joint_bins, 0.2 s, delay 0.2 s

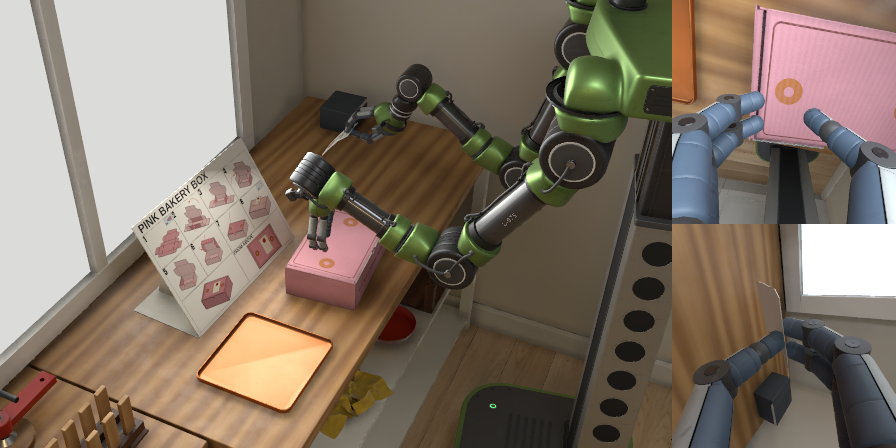R joints 12 8 117 2 -105 -3, 625 -321 218, 86 -11 -49, 48 -8 87, 0, tips 0 -7 145, 12 6 146, -12 7 146. L joints -8 26 91 42 -106 112, 594 76 163, 0 0 -100, -3 -100 0, 34, tips 0 26 145, 12 -25 147, -12 -25 147. Torso joints 627. Base. Camera 163 1589 1414, 20 -77 -61, -97 -26 0

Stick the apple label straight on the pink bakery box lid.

103 124 132 119 127 146 0 128 128 128 128 128 128 128 128 128 128 128 128 128 128 128 67 128 128 128 128 128 128 128 128 128 128 128 128 128
